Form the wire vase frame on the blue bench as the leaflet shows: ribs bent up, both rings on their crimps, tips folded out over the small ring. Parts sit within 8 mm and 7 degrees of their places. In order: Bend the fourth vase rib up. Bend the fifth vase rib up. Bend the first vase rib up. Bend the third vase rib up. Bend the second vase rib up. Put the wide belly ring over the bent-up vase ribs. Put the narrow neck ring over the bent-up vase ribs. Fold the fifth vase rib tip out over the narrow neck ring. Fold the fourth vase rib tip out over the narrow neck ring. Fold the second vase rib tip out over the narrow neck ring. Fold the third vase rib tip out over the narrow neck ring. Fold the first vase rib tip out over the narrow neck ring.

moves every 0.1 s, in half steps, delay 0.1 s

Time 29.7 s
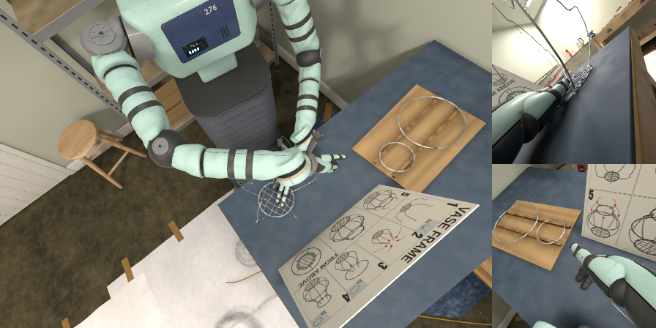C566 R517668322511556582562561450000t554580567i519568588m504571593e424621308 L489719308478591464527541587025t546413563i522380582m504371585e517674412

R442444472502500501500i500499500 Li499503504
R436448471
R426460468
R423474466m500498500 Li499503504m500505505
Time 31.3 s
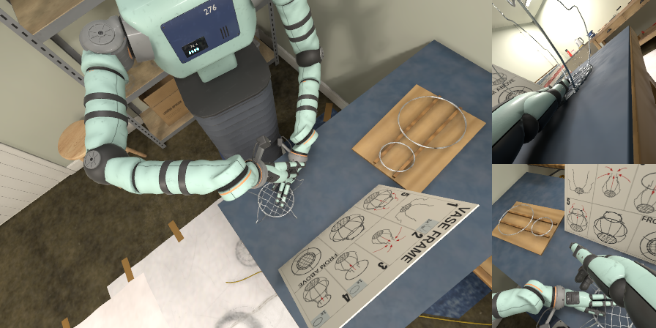C566 R490645311510556582562561450000t554580567i519567588m504570593e397609296 L489719309478591464527541587026t546413563i523379581m504370585e517674412

R501474498 Lm499506506
Li499505504
hold
hold
Li499504505
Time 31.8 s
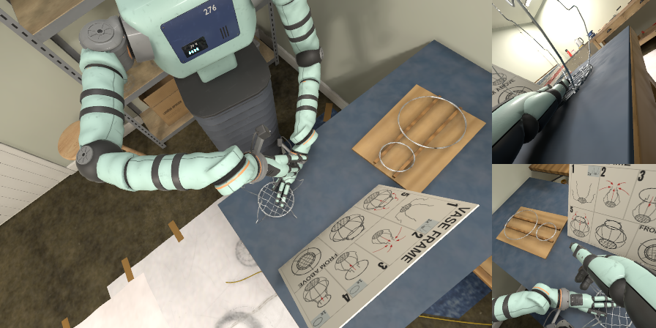C566 R491638312510556582562561451000t554580567i519567588m504570593e397604296 L489719309478591464527541587025t546413563i522380581m504371586e517674412

hold
R500500496 Li499505506
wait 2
R470506497502512505500 Li499505505
R438510499501526510500
R418516502501530510500
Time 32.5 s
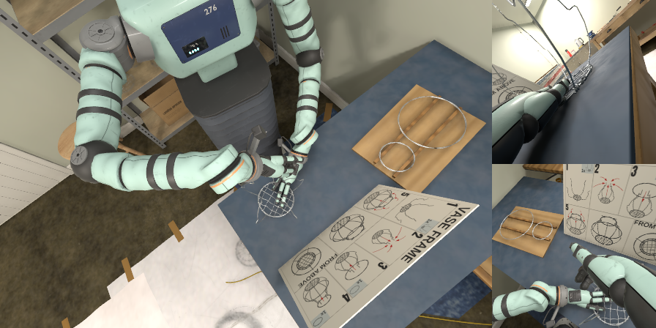C566 R487638312514556581556563447000t554580567i519567588m504570593e394603295 L489719308478591464527541587025t546413563i523380581m504371586e517674412

R409522502503528511500 Li498505506
R410528500505528512500
R419534498504528514500 Li499504505m500505505
R437540494502528513500
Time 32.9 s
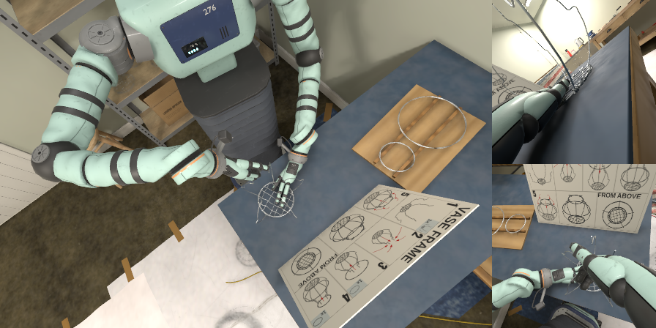C566 R468643313528557577538568437000t554580567i519567588m504570593e374600296 L489719309478591464527541587025t546413563i522380582m503371586e517674412

R458544490502528513500 Li499504504
R486544488502528513500 Li499505505
R512538486503526511500
R531522485501516507500
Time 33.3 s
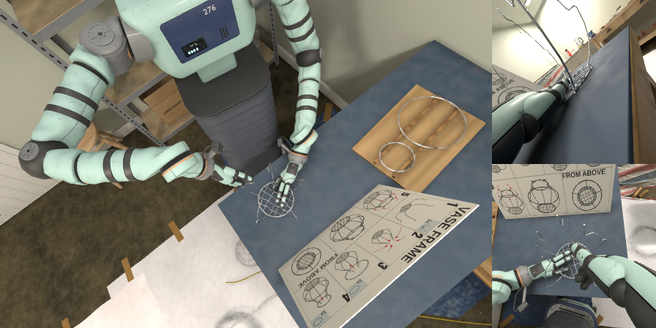C566 R462653311539559571517571432000t554580567i519567588m504570593e366600298 L489719309478591464527541587025t546413563i522379581m503371586e517674412

R537508487
R524502490
R505500496
R488494498
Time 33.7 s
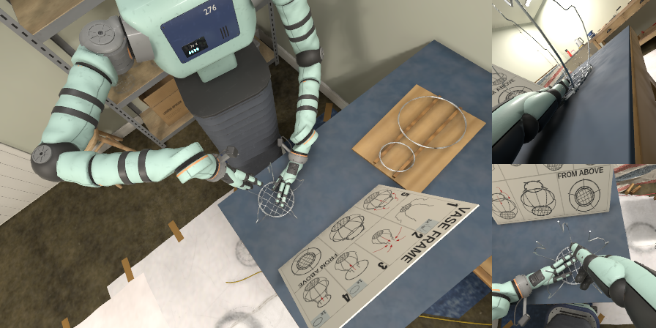C566 R468655310541560569512571431000t554580567i519567588m504570593e373601297 L489719309478591464527541587025t546413563i522379581m504371586e517674412

R479486500i501501501
R481472501i500501500 Li500504505
R484456500
R489442499
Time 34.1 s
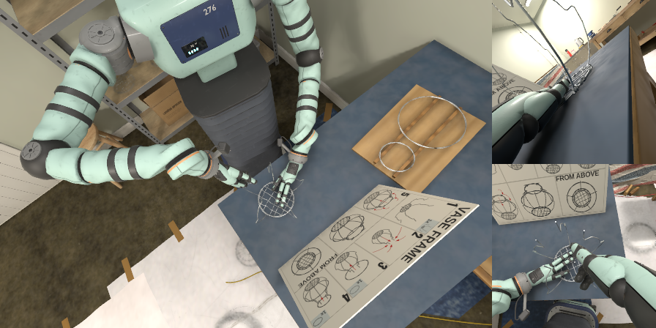C566 R464650311541560569513571431000t554580567i519568588m504570593e369599297 L489719309478591464527541587025t546413563i523379581m504371585e517674412

R492436498 Li499506506
R495458497
R498486495
R499500493503500499500 Li499504504
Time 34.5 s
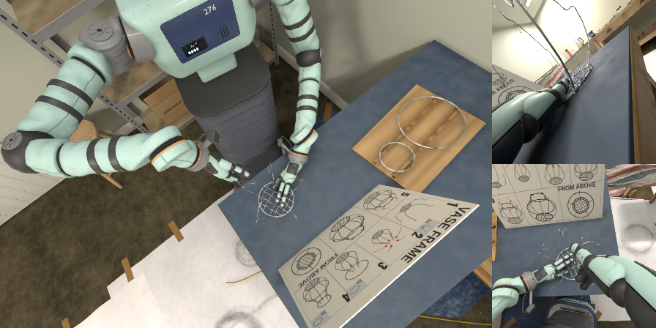C566 R463639311541560569512571431000t554580567i519568588m504570593e367591298 L489719309478591464527541587025t546413563i523380582m504371586e517674412

R500502496
R496500491498500499500 L500508500
R484494468485494498500 L500496500m500505506
R470490444471488498500 L502482501
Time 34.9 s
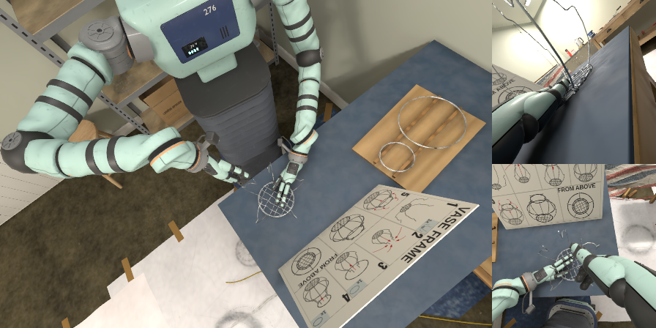C566 R462639310541561568513570429000t554580567i519568588m504570593e366591298 L489719309478591465527540587025t546413563i523380582m504372586e517674413

R464488434468486496500 L503474502
R464486434466486495500 L507472508i500499500m500503503
R464486434464486495500 L522476526i500497497m500497496
R464488434465486496500 L538482547m500495495
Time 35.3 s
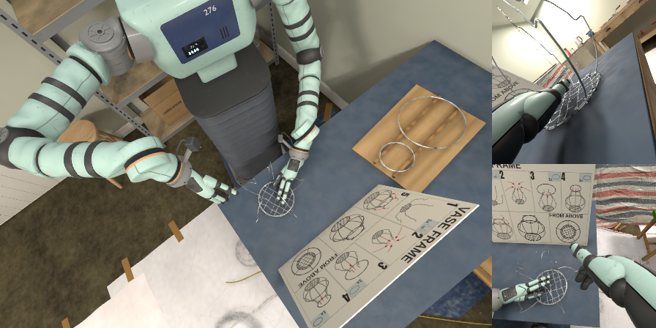C566 R455636295537575555524549416000t554580567i519568588m504570593e359590301 L490713311479592466528539588021t546413563i522382584m504377592e517674415

R464490434465486496500 L545482555m500495495
R465488432466488495500 L547482559i500501500
R462490433466488495500 L550476563i501497496
R462490433465486496500 L551468564e552464575
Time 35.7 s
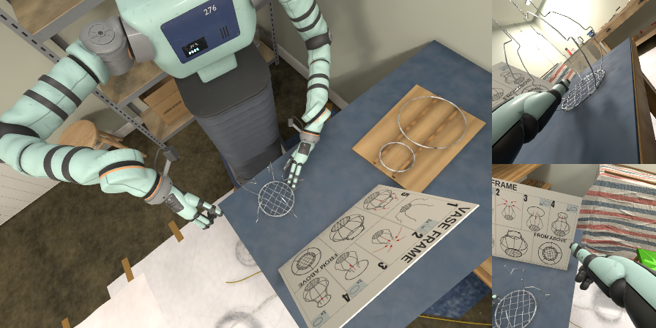C566 R447634280535586537534525409000t554580567i519568588m504570593e352590304 L501709324479592466527539588023t546413563i522383586m504371586e526671427

R462490433464486495500 L546452556e547462568
R464490434465486494500 L536434546
R462490433466488495500 L528422536
R464492438468488496500 L522420526i500501500
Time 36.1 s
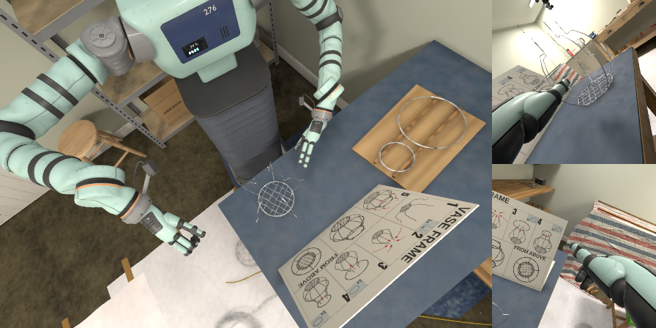C566 R439631266535592516545498411000t554580567i519568588m504571593e346592308 L510696336479592466527539588024t546413563i522382584m504371586e535664440

R477496459480492498500 L511448513
R491500483494498499500 L503482502i500497496
hold
hold
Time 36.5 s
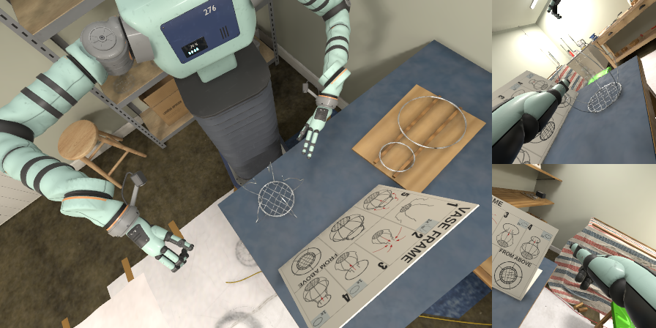C566 R435630259536593506549487414000t554580567i519568588m504570593e343593310 L513688339479592466527538588023t546413563i522383586m504371586e541659444

hold
hold
L497498494i500501500
hold
Li500497496
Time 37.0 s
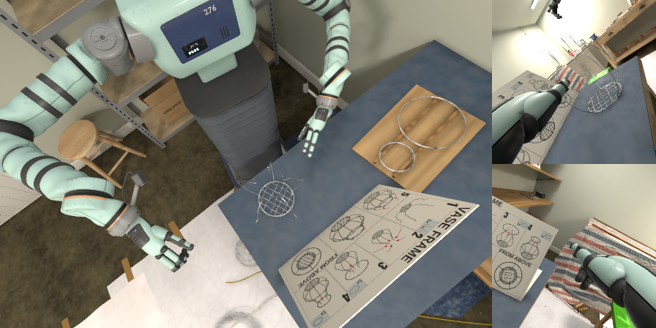C566 R435630259536593506548487414000t554580567i519568588m504570593e343593310 L513687339479592466527539588024t546413563i522382585m504371586e541659444

hold
hold
Lt503501501i500498498m500499499
R498500496 Lt516516510i499506506m500504504
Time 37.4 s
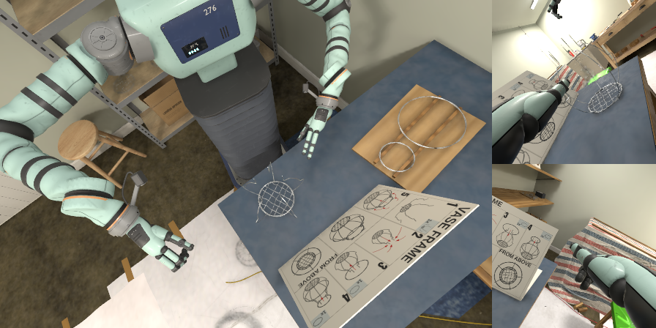C566 R435630259536593506548487414000t554580567i519568588m504570593e343593310 L513687339479592466527539588024t546413563i522382584m504371586e541659444

Lt518540525i497516513m500518513
Lt499563537i497524517m500531517
Lt464576533i497522514m500531513
Lt454560518m500519506
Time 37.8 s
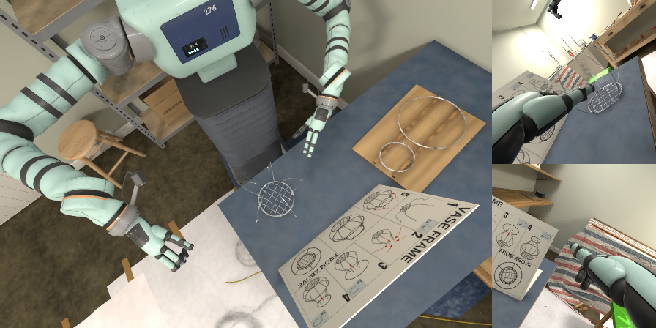C566 R435630259536593506548487414000t554580567i519568588m504570593e343593310 L513687339479592466527539588043t564448586i519396597m504389599e541659444

Lt464533505m500510502
Lt483518497
Lt490508498
L519500506503492499500t494496500i500505501m500506500
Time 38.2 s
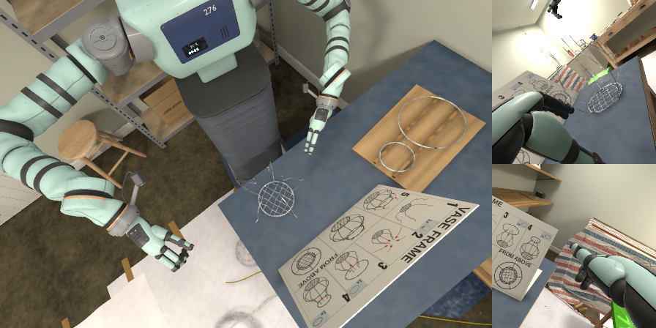C566 R435630259536593506548487414000t554580567i519568588m504570593e343593310 L513687339479592466527539588081t518506605i518412605m504410605e541659444

L559500522507478499500t497488501i500511501m500511500
L584500534510468499500t499487500i500511500m500512500e498476556
L592500536513466498500t500490500i500507499m500512500e495478554
L594502537513466498500t500491500i500507499m500512500e496476548
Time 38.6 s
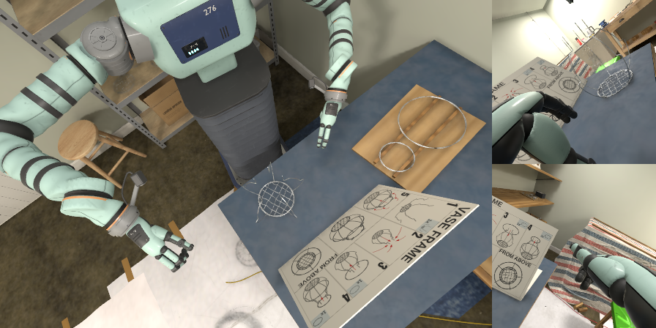C566 R435630259536593506548487414000t554580567i519568588m504570593e343593310 L524687344484593468515535593064t513498605i517423606m504420605e541656450

L595502535513464498500t500488500i500511500m500512500e498476545
L595502535513464498500t500488500i500512500m500512500e497478537
L595502535513464498500t500489500i500512500m500512500e497480533
L595500535513464498500i500509500e500482528
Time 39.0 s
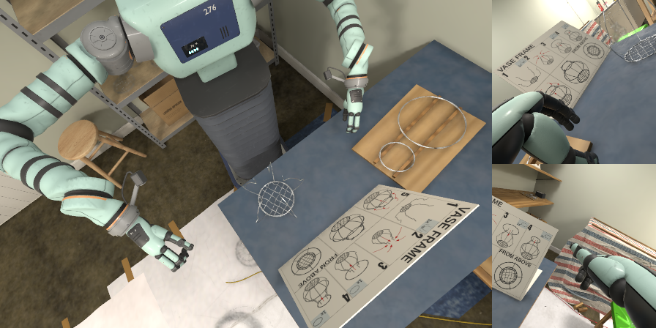C566 R435630259536593506548487414000t554580567i519568588m504570593e343593310 L546688353492596473490526596038t513485605i517434606m504435606e541652458

L596500538513464498500t500492498i500507499m500504499e502484522
L597500536513464498500t500499500i500502500m500502500e503486515
L595500535513466498500t500497499i500503499m500502499
L595502535513466498500t501486496i500510497m500506498
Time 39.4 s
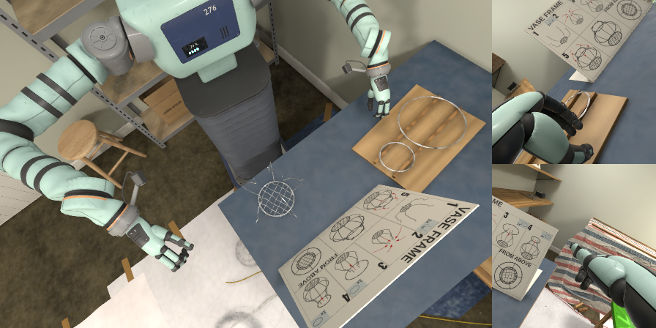C566 R435630259536593506548487414000t554580567i519568588m504570593e343593310 L567688362498598481464517592021t513477604i517444605m504443605e541649461

L595502535513464498500t500499500i500501500m500502500
L595500535514464496500t500495499i500502500m500502500
L595500535514464496500t501488496i500508498m500504499
L574500528510472499500t500505501i500498501m500499501
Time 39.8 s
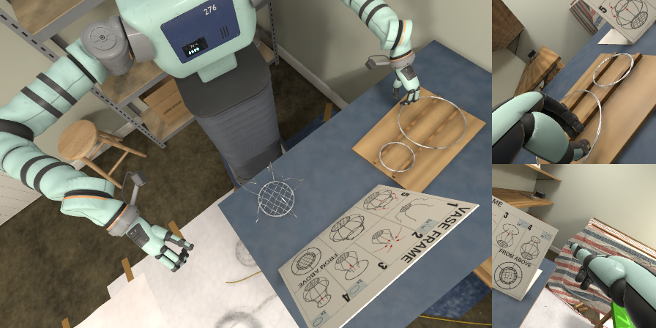C566 R435630259536593506548487414000t554580567i519568588m504570593e343593310 L588688371503599490442510581012t513472603i517448604m504446605e545646460

L534498513505486498500
hold
hold
L498500496
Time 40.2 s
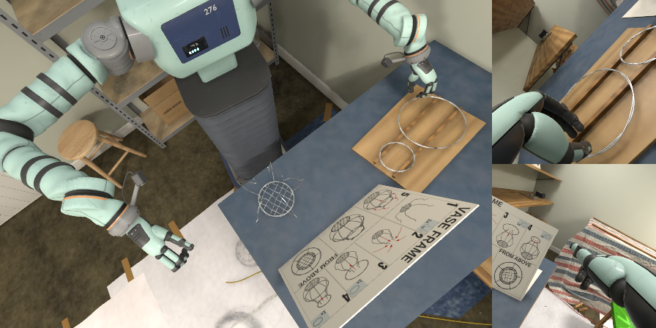C566 R435630259536593506548487414000t554580567i519568588m504570593e342593310 L598688375504600495432507573016t513475604i518446605m504446605e547645458

L499514497
L499536497
L499548497
L498546499
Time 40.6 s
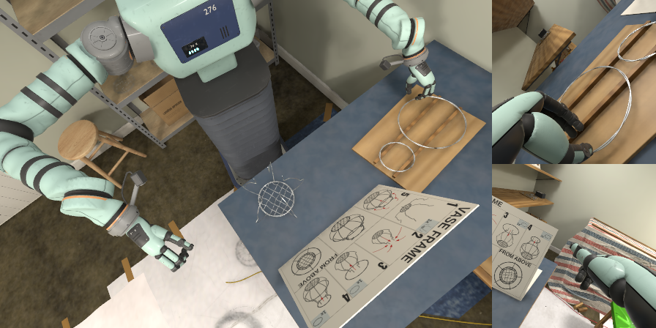C566 R435630259536593506548487414000t554580567i519568588m504570593e342593310 L598692375504600495432507573018t513476604i518446605m504445605e546647458

L498538499
L499530497
L498520496
hold
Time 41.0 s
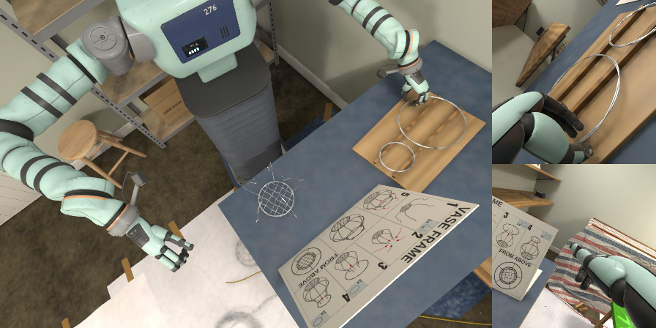C566 R435630259536593506548487414000t554580567i519568588m504570593e342593310 L598701375504600495432507573018t513476604i518446605m504445605e543650456

hold
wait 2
Lt500498500i500503500m500503500
Lt500496500i500505500m500505500
Li500505500m500506500
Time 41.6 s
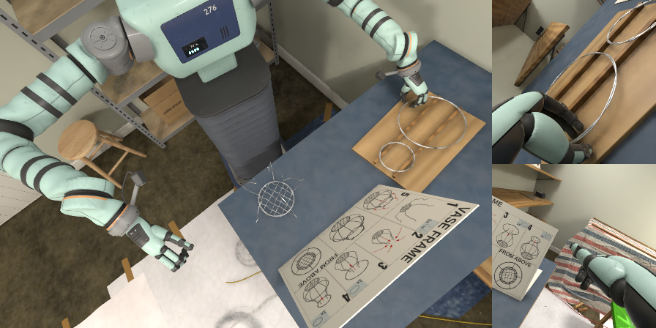C566 R435630259536593506548487414000t554580567i519568588m504570593e342593310 L598702375505600495432507573017t513476604i517446605m504446606e543651456

Lt499496500i500506500m500506500
Lt499497501i500506500m500506500
Lt500497501i500506500m500506500
Lt500495500i500505500m500505500
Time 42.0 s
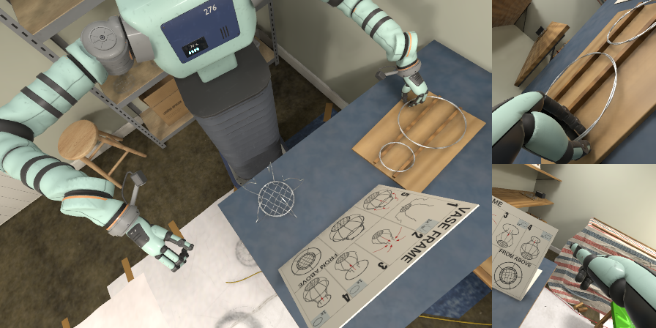C566 R435630259536593506548487414000t554580567i519568588m504570593e342593310 L598702375505600495432507573006t513472604i518453606m504453606e543651456

Lt500493499
Lm500501499
Lt501493498i500506498m500503498
Lt502488495i499510496m500505497
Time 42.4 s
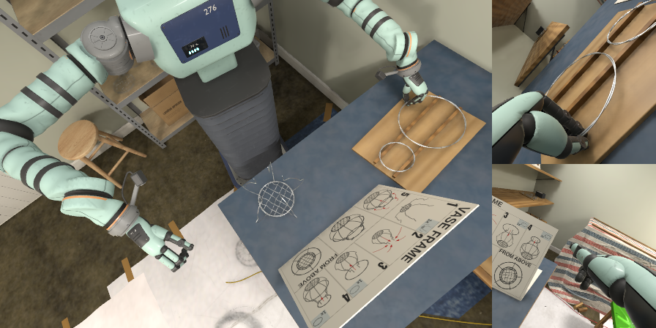C566 R435630259536593506548487414000t554580567i519568588m504570593e342593310 L598702375505600495432507573000t512467605i518457606m504458606e543651456

Lt502484493i499512495m500506497
hold
Lt502485494m500505498
hold
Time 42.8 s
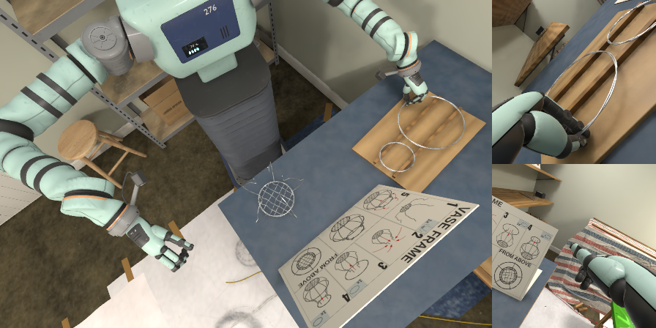C566 R435630259536593506548487414000t554580567i519568588m504570593e342593310 L598702375505600495432507573000t513464603i521461604m504460604e543651456

hold
L499482497m501506497
L500462496e507488508
L503446490t503486494
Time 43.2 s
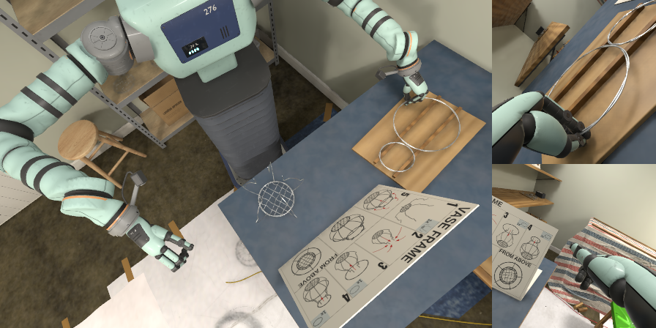C566 R435630259536593506548487414000t554580567i519568588m504570593e342593310 L598701375505600495432507573000t512463603i521462604m503460605e543650456

L506436485i495508496
L505428482
L509422480t504486494
L513422473
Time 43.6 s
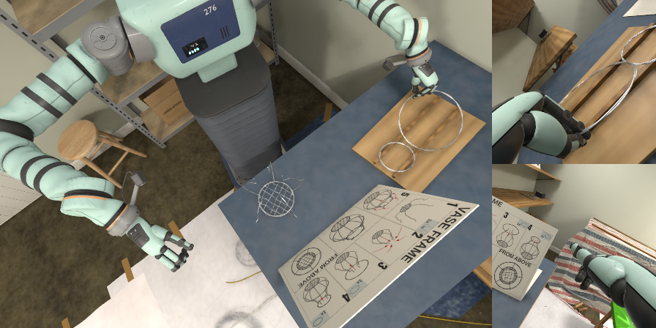C566 R435630259536593506548487414000t554580567i519568588m504570593e342593310 L600687373505600495432507573000t512463603i521462604m503461605e548645456

L517426466
L521428459
L524430454t502487495i495509496
L525434452
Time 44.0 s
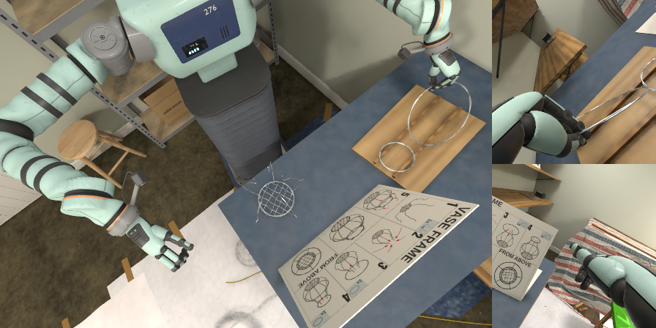C566 R435630259536593506548487414000t554580567i519568588m504570593e342593310 L604671366505600495432507573000t512462603i521462604m503461604e556637451

L524438449m501506497
L526444446
L529448445t503487494m500505497e520484445
L525454443
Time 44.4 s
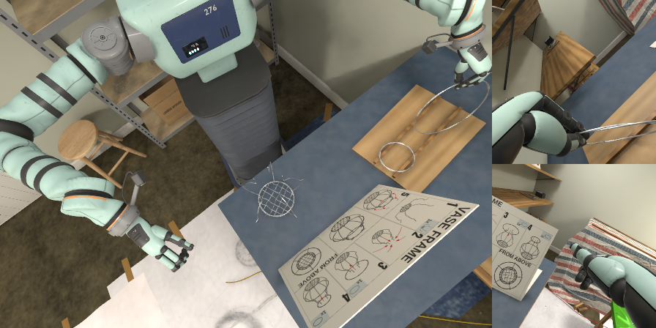C566 R435630259536593506548487414000t554580567i519568588m504570593e342593310 L610657356504600495432506573000t512462603i519461604m505461605e563630439

L516458443
L491460442498504499500
L462464442498508499500
L436470443498512499500
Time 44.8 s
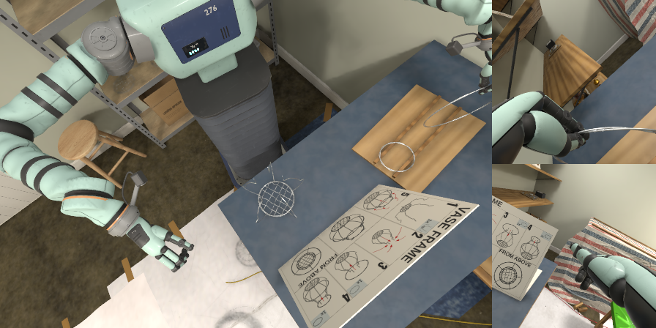C566 R436630259536593506548487414000t554580567i519568588m504570593e342593310 L613648344504600495433506574000t511462603i519461604m503461605e567626426

L420474443498514499500
L413474442498514499500
L413476439498514499500
L413476439499516502500e495504460
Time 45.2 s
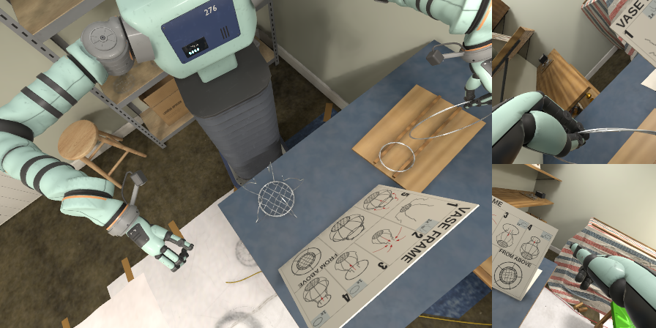C566 R435630259536593506548487414000t554580567i519568588m504570593e342593310 L597641331505600494440508580000t511461603i519462604m503461605e567625419

L412476441499516502500
L412476441497514501500
L413476442497514501500
L413474442500514500500
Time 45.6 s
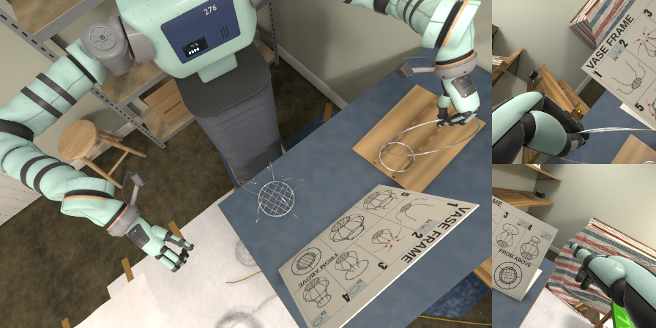C566 R435630259536593506548487414000t554580567i519568588m504570593e342593310 L578636318504600492450509586000t511461603i519462604m503461605e566626407

L413474442500514500500
L413476442497514501500e481498444
L413476442497514501500e478498442
L413476442500514500500e475492442
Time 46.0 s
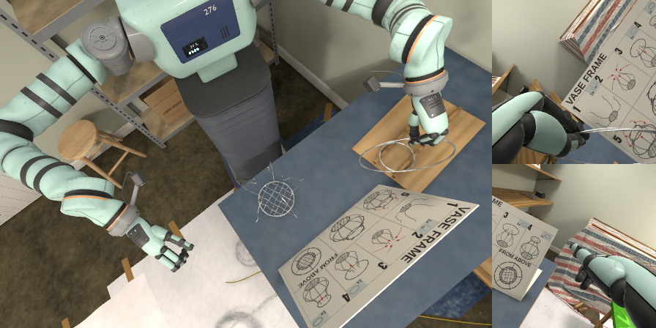C566 R435630259536593506548487414000t554580567i519568588m504570593e342593310 L559631306504600491459510591000t511461603i519462604m503461605e562624393

L413476442500514500500
L413476442497514501500
L413476442497514501500
L413474442498516499500
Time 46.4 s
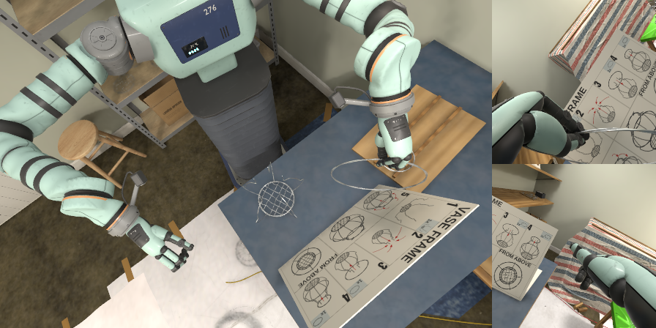C566 R435630259536593506548487414000t554580567i519568588m504570593e342592310 L540625294503599490469510594000t511461603i519462604m503461605e555621378

L413476442498516499500
L413476442497514501500
L413476442497514501500
L413480446497514501500
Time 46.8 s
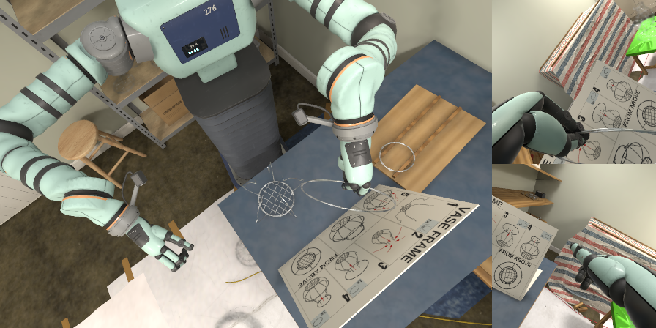C566 R435630259536593506548487414000t554580567i519568588m504570593e342592310 L520620281502599489480511597000t511461603i519462604m503461605e544616364

L413486455497514501500
L410496468497514501500
L407504477498514499500
L404514491498514499500
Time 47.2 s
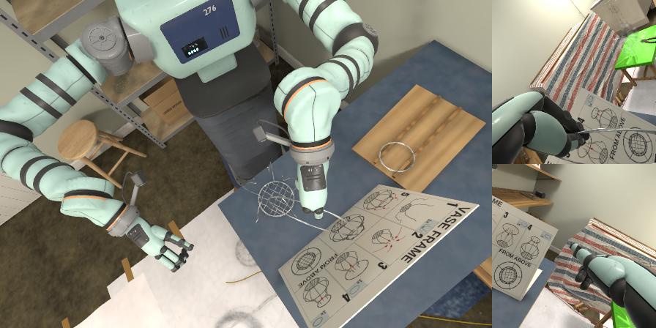C566 R435630259536593506548487414000t554580567i519568588m504570593e342592310 L501617272501599488491512599000t511461603i519462604m503461605e532611354

L401522504497514501500
L400528510497514501500
L406528511499514502500
L443518507
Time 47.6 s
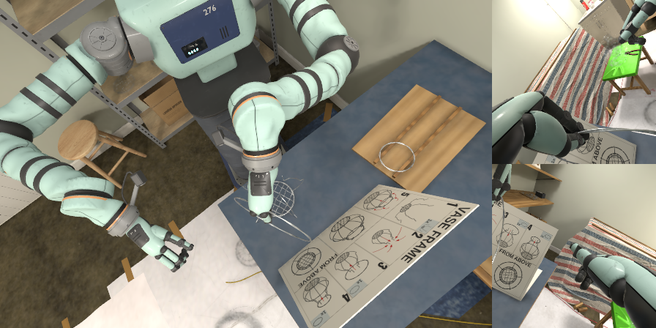C566 R435630259536593506548487414000t554580567i519568588m504570593e342592310 L479621272500599486501514599000t511461603i519462604m503461605e523613350

L481506501500502500500
hold
hold
hold
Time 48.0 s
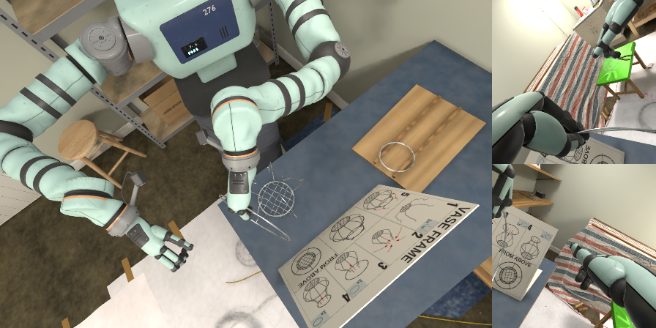C566 R435630259536593506548487414000t554580567i519568588m504570593e343593310 L472623274499599486505514599000t511461603i519462604m503461605e520615349

hold
L498502495i497509496
hold
L498502495
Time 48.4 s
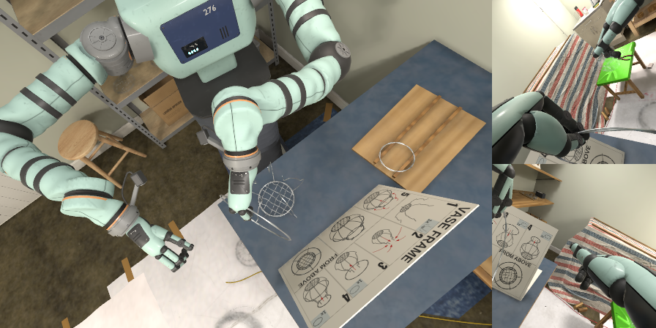C566 R435630259536593506548487414000t554580567i519568588m504570593e342592310 L472623274499599486505514599000t512461603i520462604m503461605e520615349

hold
hold
L496498495500486500500
L496496500500472500500
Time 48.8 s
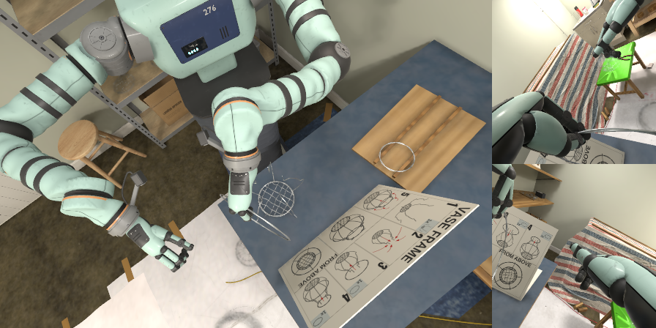C566 R435630259536593506548487414000t554580567i519568588m504570593e343592310 L472623274499599486505514599000t512461603i521463604m503461604e520615349

L498500515500472500500
L506506533500480500500e513522510
L519512552501490498500m501506497
L527516566
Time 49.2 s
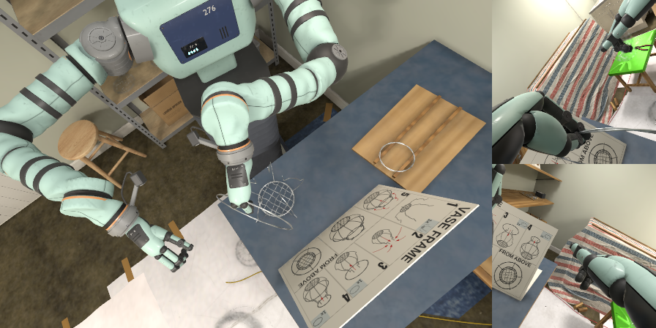C566 R435630259536593506548487414000t554580567i519568588m504570593e342592310 L472624278502599486486515598000t512461603i521463604m503461604e519616349

L531522571
L530526570t502487495m499505498
R498502496 L528532569
L525538565
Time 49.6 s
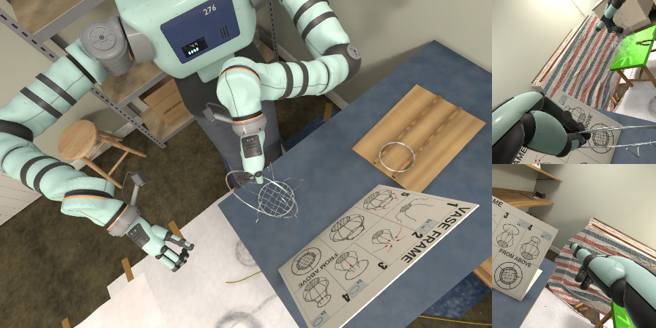C566 R436630259536593506549487414000t554580567i519568588m504570593e343592310 L479628294502599485485515598000t513462603i521463604m505461605e529624356

L524544559i495509496m500505497
L522550554
L520554550t503486494m501506497
L518556545
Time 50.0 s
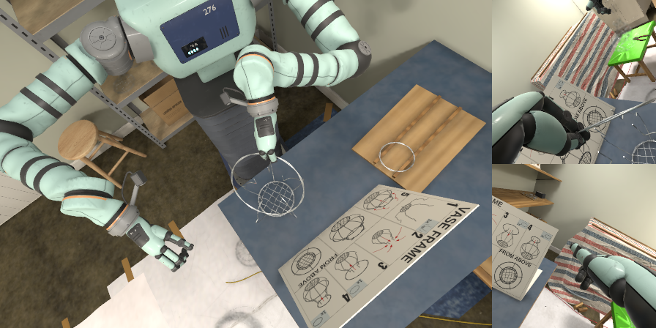C566 R435630259536593506548487414000t554580567i519568588m504570593e342593310 L484637308502599485485515598000t512461603i520463604m503462605e538632366

L515558538
L512558532m499505497
L510560527m499505497
L510560524502500501500
